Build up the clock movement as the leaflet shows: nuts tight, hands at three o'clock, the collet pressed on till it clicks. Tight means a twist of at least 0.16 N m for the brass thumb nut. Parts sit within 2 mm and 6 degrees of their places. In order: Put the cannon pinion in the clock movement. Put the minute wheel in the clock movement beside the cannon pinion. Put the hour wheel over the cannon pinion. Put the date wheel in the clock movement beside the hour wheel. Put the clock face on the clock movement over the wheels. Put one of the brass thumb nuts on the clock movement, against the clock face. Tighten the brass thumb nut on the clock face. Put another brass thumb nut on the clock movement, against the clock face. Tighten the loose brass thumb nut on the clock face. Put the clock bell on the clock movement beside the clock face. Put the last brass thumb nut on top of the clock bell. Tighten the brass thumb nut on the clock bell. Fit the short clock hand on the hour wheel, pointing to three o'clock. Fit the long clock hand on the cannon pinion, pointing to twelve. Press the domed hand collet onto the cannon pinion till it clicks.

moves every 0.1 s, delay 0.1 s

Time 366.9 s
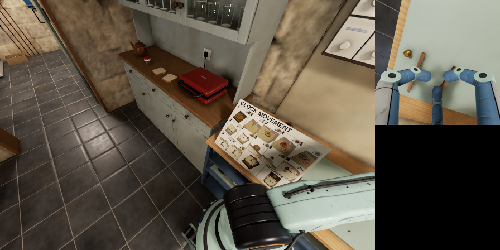C549 R714668277499600500440500580026t500479633i518510633m482510633e632577274

hold
hold
B495500500
B483500500
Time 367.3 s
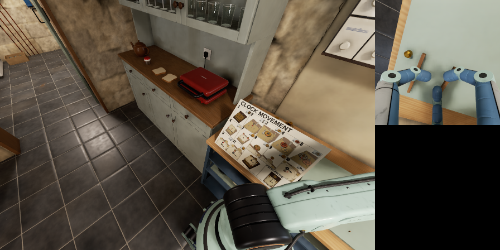C549 R714668277500600499440501580026t500479633i518510633m482510633e632576274

B468500500
B459500500
B461500500
B472500500
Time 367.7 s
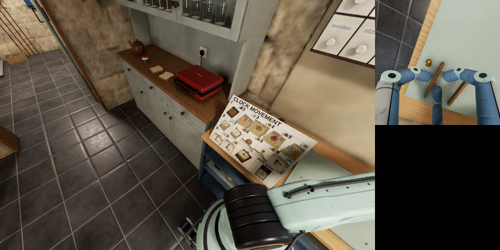C549 R714668277500600500440500580026t500479633i518510633m482510633e631576275

hold
hold
hold
hold
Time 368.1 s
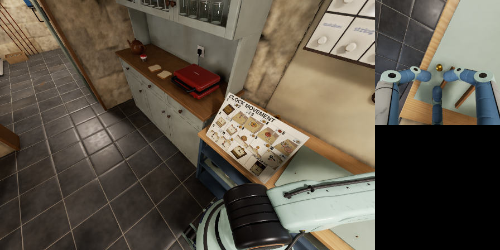C549 R714668277500600499440501580026t500479633i518510633m482510633e633576274

hold
hold
hold
R498510500500502500500
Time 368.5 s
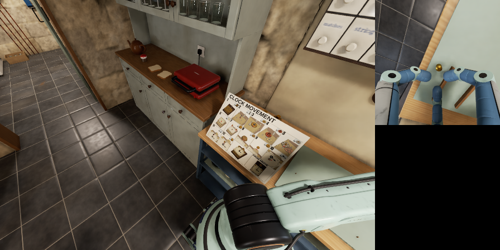C549 R714668277500600500440500580026t500479633i518510633m482510633e632576274

R497521499500504500500
R498523499500503500500
R499520500
R500513501
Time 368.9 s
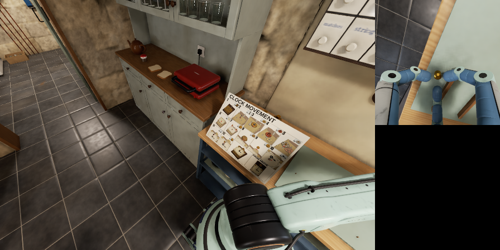C549 R713677277500600500443500582026t500479633i518510633m482510633e633580274

R500508500
R499505500
hold
hold
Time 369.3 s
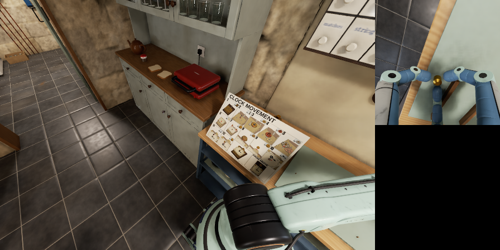C549 R713679277500600500443500582026t500479633i518510633m482510633e633582274

hold
R501499500
hold
hold
hold
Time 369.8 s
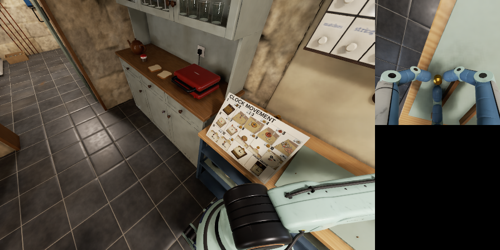C549 R713679277500600500443500582026t500479633i518510633m482510633e633582274

hold
Rt500505500i496498500m505498500
hold
Rt500505500i495498500m505498500
Rt500504500i495498500m505497500
Rt500504500i496498500m504497500
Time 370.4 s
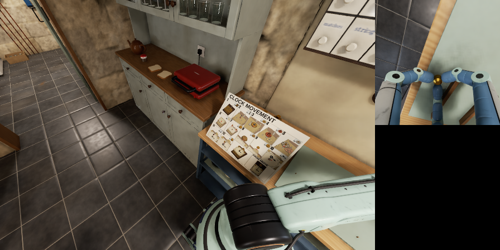C549 R713679277500600500443500582014t500485633i513508633m487508633e633582274

Rt500504500i496497500m504497500
Rt500501499i497498498m503498498
Rt500504496i493496494m507496494
Rt500507494i489494490m511494490
Ri489494491m511494491
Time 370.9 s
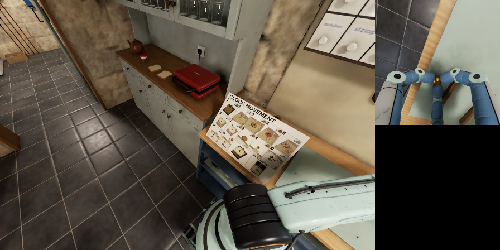C549 R713679277500600500443500582010t500486632i511507632m489506632e633582274

hold
Ri490494493
hold
hold
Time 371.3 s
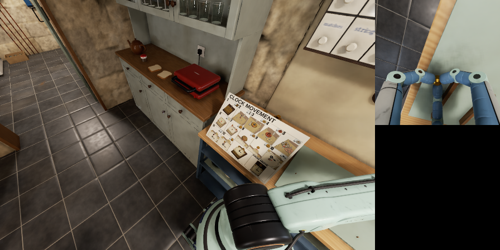C549 R713679277500600500443500582010t500487631i511506632m489506632e633582274

R500493500
R499485500
R499479500
R500476500
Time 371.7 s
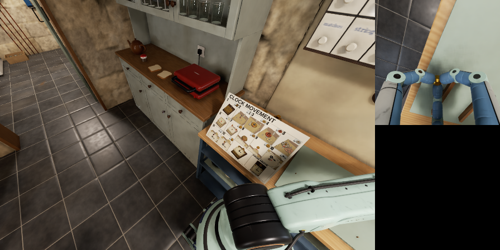C549 R713675277500600500443500582010t500487631i511506632m489506632e632578275

R500485500
hold
hold
R494496511502499497500
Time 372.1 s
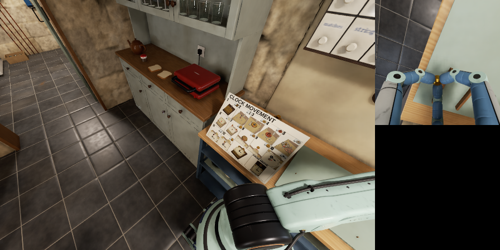C549 R713670277500600500443500582010t500487631i511506632m489506632e632575274

R487490524503498493500
R481485534503497489500
R476484540504496488500
R474484542504496488500
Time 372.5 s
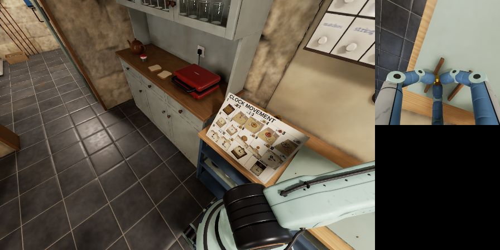C549 R707665289513599504440504580010t500487631i511506632m489506632e623556282

R475484542504496489500
R474485543504495490500
R474486542503495491500
R473487542503496492500
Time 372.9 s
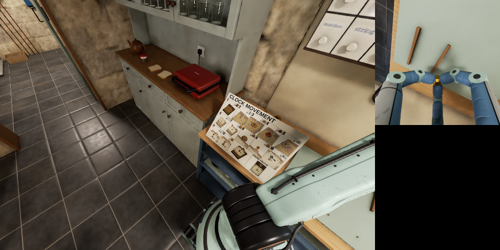C549 R696658308529595511436510576010t500487631i511506632m490507632e610542291

R472488543503495493500
R473490542503495495500
R472491542503495496500
R471492541502495497500
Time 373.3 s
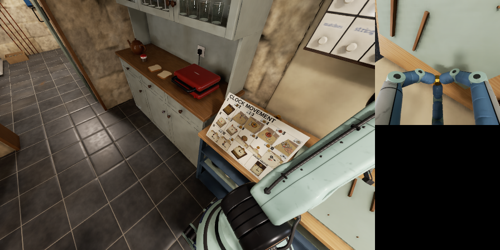C549 R684653327537591518432514572010t500487631i511506632m490507632e599535300

R470494541502495499500
R470495541502495501500m509493492
R470495540501495502500
R468496541500495503500
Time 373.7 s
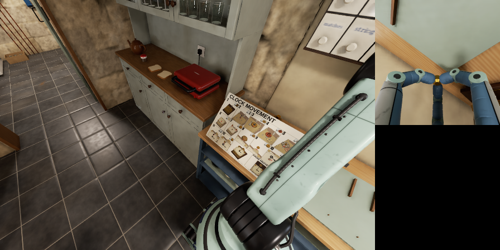C549 R671650345537590523427513567010t500487631i511506632m489506632e590532307

R467496540499495504500
R467495540498495505500
R467496539497495506500
R466496538495495507500
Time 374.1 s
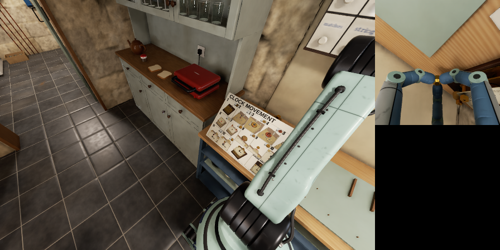C549 R656648363530593523422510561010t500487632i511506632m489506632e583532314

R466496538493495508500
R464496538492495509500
R464497537491495510500
R464497537490495511500
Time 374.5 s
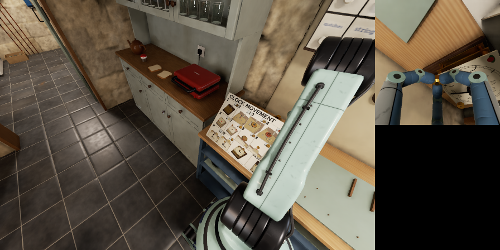C549 R640647380517598514416507554010t500486632i511506631m489506632e578536323

R466498535490495511500
R473503527493496509500
R482507518496498506500
R491505509498499503500
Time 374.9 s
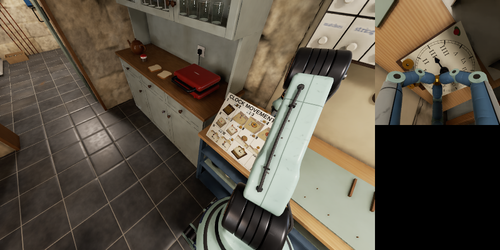C549 R626647392503600501413502549010t500486632i511506631m489506632e577545331

R498502502
hold
hold
R499501499501500501500
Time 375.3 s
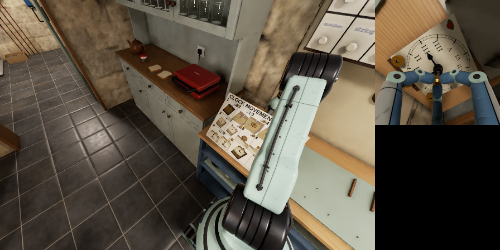C549 R624648394501600500412501548010t500486632i511506631m489506632e577546332

R498503499
R499504499500499501500
R500504499
R500503500
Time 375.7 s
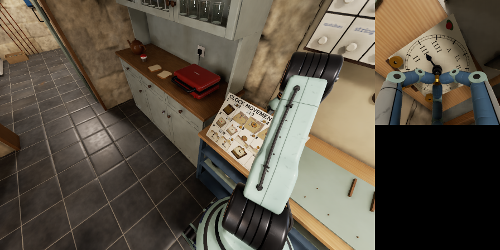C549 R624650393500600500412500547010t500486632i511506631m489506632e578546332

R500501500
hold
hold
R499501500
R499502500499501500500
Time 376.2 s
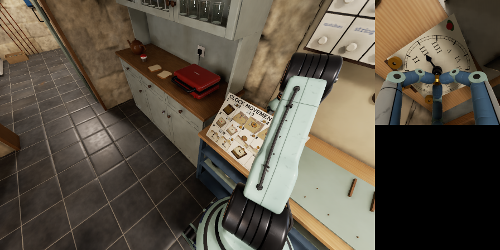C549 R624650393500600501412500547010t500486632i511506631m489506632e577546332

R499502500
R500503500
R500503500
R500503500
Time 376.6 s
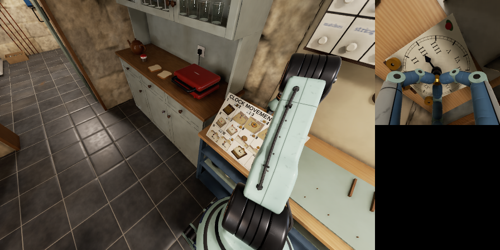C549 R624651393500600500412500548010t500486632i511506631m489506631e578547333

hold
hold
hold
R500501501t500508495i491494494m509494494
R501501501
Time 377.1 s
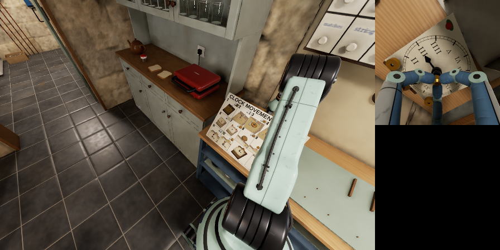C549 R624651394500600500412500548010t500486631i511506631m489506631e578547333

R501501500
R500501498
hold
R499501498
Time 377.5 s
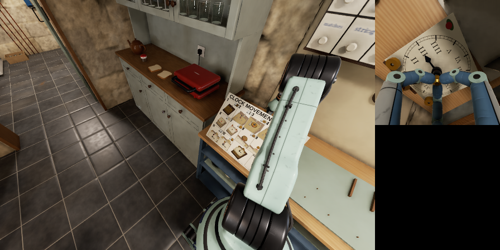C549 R624651393500600500412500548010t500487631i511506631m489506632e578547333

R499501499
hold
R500501500
hold
R500501499
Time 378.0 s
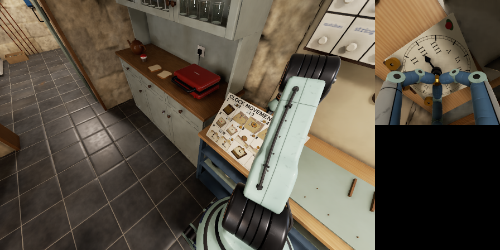C549 R624651394500600500412500548010t500487631i511506631m489506632e578547333

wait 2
R501501500
R501501501
hold
R501501501
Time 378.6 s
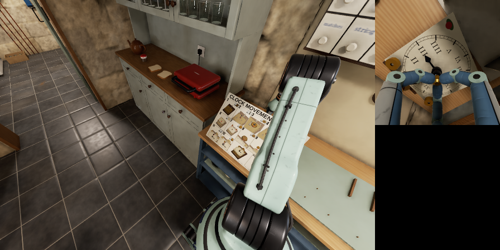C549 R624652394500600500412500548010t500487631i511506632m489506632e578548333

hold
R501500500
hold
R499500500
hold
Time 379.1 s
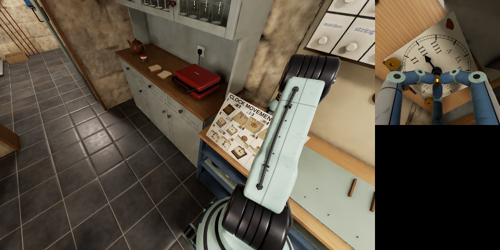C549 R624652394500600500412500548010t500487631i511506632m489506632e578548333

R501500499
hold
hold
R500501500
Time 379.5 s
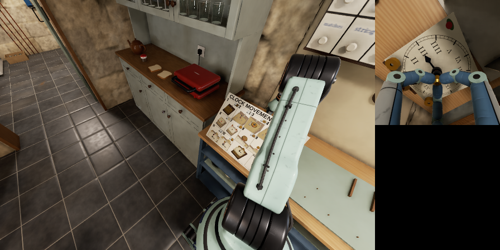C549 R624652394500600500412500548010t500487631i511506632m489506632e578548333

R500503500
R500503500
R500503500
hold
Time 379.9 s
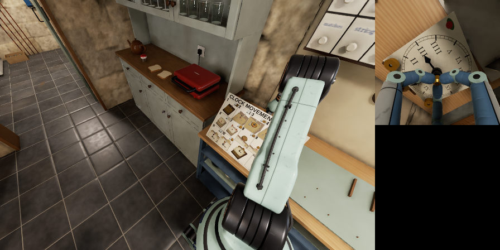C549 R624653394500600500412500548010t500487631i511506632m489506632e578548333

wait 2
R500501500m509493493
R500502500
R500502500
R500503500
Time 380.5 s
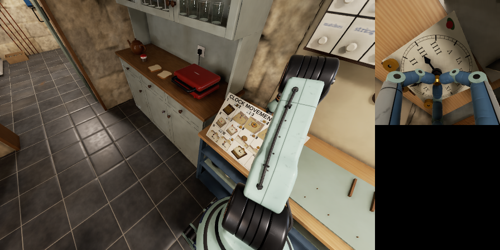C549 R624653394500600500412500548010t500487631i511506632m489506632e578548333

hold
hold
R501503499
R501504499
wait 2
R501502500
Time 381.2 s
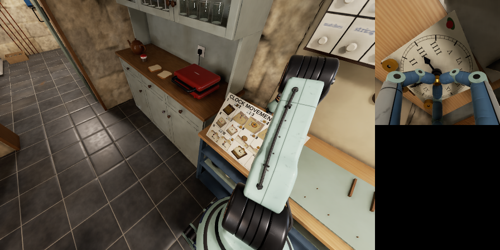C549 R624653394500600500412500548010t500487631i511506632m489506632e578548333

R501500500
R501499500
R501498500
R500497500
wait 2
Rt500506496i493495495m507494495
Rt500502499i497498499m503498499
Rt500499500i501500500m499501500
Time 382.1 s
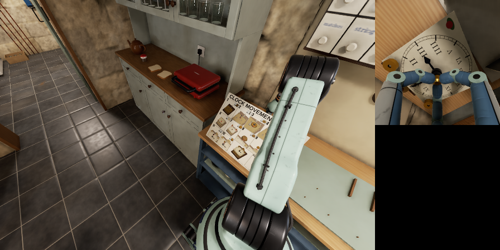C549 R624653394500600500412500548010t500486632i511506632m489506632e578548333

Rt500497500i503502500m497502500
Rt500495499i504502499m496502499
Rt500483501i515509499m485508499
R500501499t500482506i524514512m477513512
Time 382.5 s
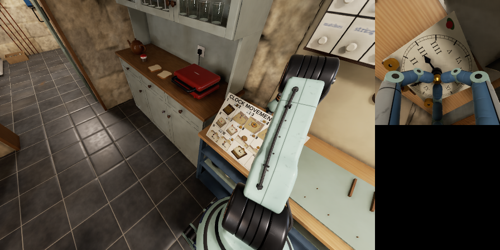C549 R624653394500600500412500548018t500482632i514508632m486508632e578548333

Rt500472514i529517514m471517514
Rt500468512i533519511m467519511
R500500500t500463507i532518504m467519504
Rt500467502i524514501m476514501
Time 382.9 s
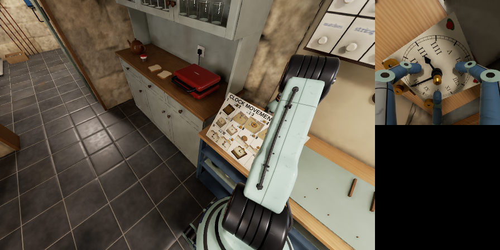C549 R624653394500600500412500548095t500447646i549528647m451528646e578548333

Ri515509500m485509500
Ri508505499m492505499
Rt500496500
Rt500498500m498501500
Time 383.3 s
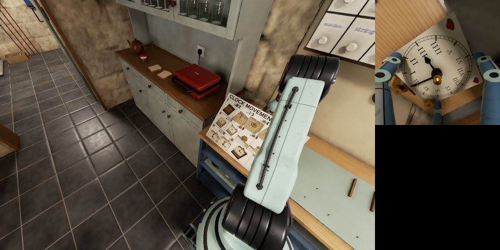C549 R624653394500600500412500548142t500420647i570541647m430540646e578548333

hold
R500498500
R500489500
R501479499501499499500
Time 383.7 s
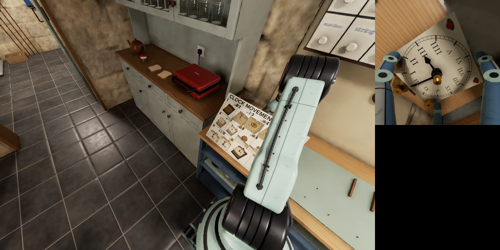C549 R624652393500600500412500548142t500418647i571541646m429541646e577547332

R504472495504496496500
R507469490507492494500
R509470486508489492500
R511471485509488491500
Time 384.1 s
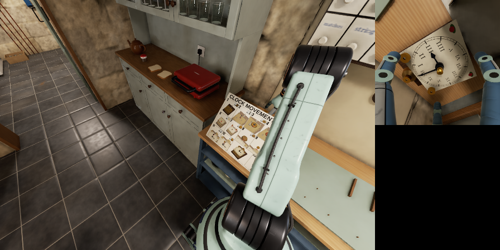C549 R626640391506600508409503541142t500418647i571541646m429541647e573536324

R512472484509488490500
R511473485509488489500
R510475486508489489500
R509479488506491491500
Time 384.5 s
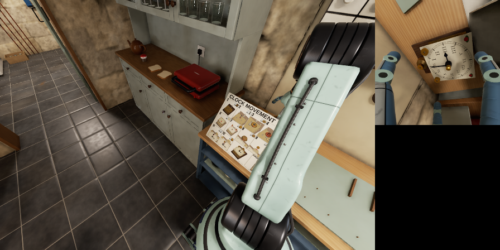C549 R632627385519595524404513524142t500418647i571541646m429541647e567524312

R506489493503495495500
R502497498501498498500
hold
hold
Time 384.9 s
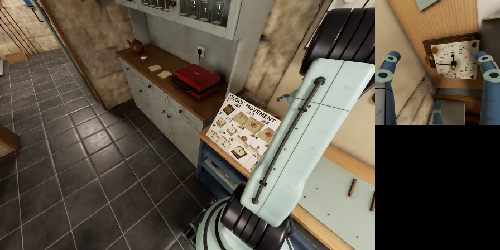C549 R634623382524593529403519518142t500418647i571541646m429541647e566522309

hold
hold
R499500501
hold
hold
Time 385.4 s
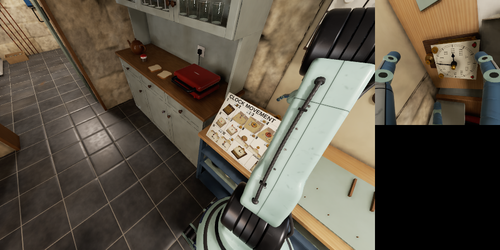C549 R633623382524593529403519518142t500418647i571541646m429541647e566522310

hold
R498509509499506504500
R497518518498513508500
R496524524497517509500
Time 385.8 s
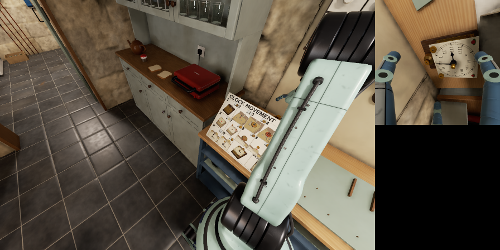C549 R633627386521594526405513527142t500418647i571541646m429541647e568525314

R495527526497520510500
R494526527497521510500
R495523527496521510500
R495520527495521509500
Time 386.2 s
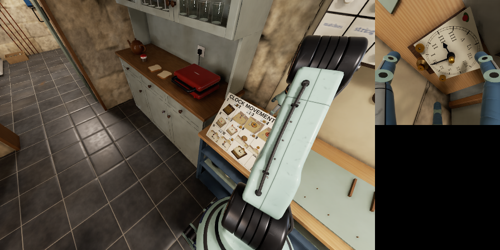C549 R630638398512598515417502555142t500418647i571541646m429541647e574538327

R494518528495521509500
R494516529495521508500
R495514527494520507500
R496516520495516505500
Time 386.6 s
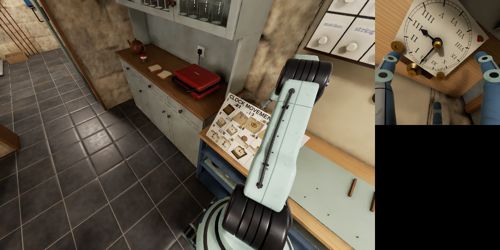C549 R627645409503600503439499579142t500418647i571541646m429541647e579557338

R498517513497511503500
R499510506
hold
hold
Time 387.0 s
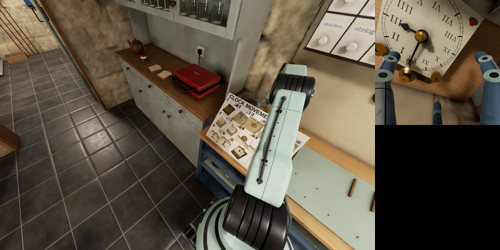C549 R626650413500600500447500585142t500418647i571541646m429541647e581565342

hold
R501489498
R502478495502499499500
R503474486504497497500
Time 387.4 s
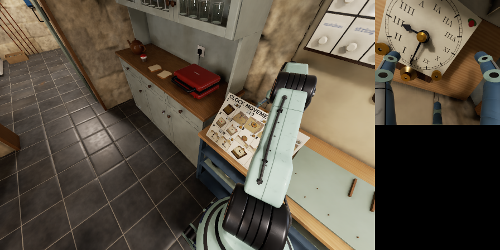C549 R627645412501600502446499584142t500418647i571541646m429541647e580561340

R505476476506495495500
R507477470508493493500
R507478468508493492500
R506479468507493492500
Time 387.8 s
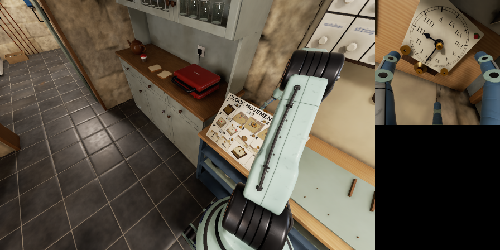C549 R630635400510599513438496578142t500418647i571541646m429541647e575540328

R506479468507493492500
R507479468507493492500
R507481470507494492500
R505485476505495493500
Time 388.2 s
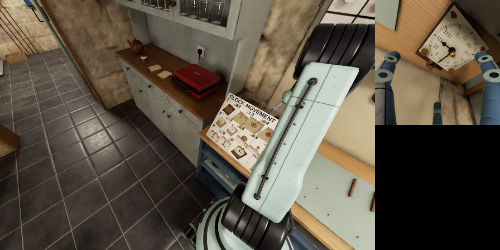C549 R633626387520594526430495571142t500418647i571541646m429541647e569525314

R503490484503497495500
R502495493
hold
hold
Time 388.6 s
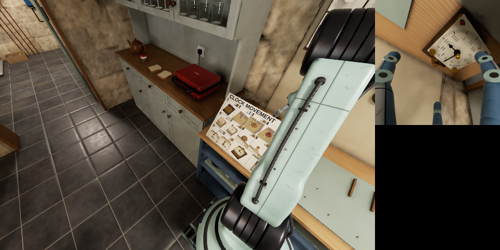C549 R634623382523593530427496569142t500418647i571541646m429541647e566522310

hold
hold
hold
hold
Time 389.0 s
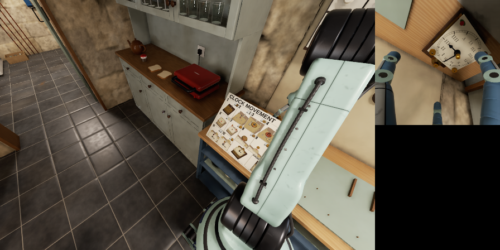C549 R634623382523593529428496569142t500418647i571541646m429541647e566522310

hold
hold
hold
hold
